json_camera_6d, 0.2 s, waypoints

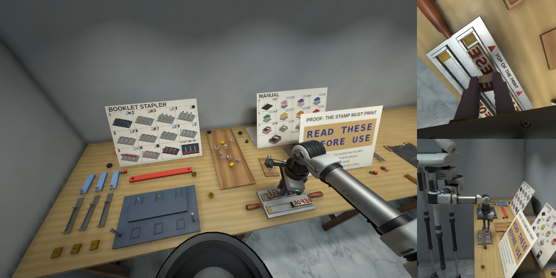R 290 202 580, 0 73 69, 16 -68 72, 19. Base. Camera 1416, 0 -73 -69
{"arm": {"position": [0.290, 0.202, 0.580], "rotation": [-0.988, -0.105, 0.114, 0.155, -0.680, 0.717], "gripper": 0.019}, "base": [0.000, 0.000, 0.000]}

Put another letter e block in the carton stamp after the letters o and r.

{"arm": {"position": [0.311, 0.225, 0.559], "rotation": [-0.996, 0.062, -0.063, -0.088, -0.686, 0.723], "gripper": 0.000}, "base": [0.000, 0.000, 0.000]}
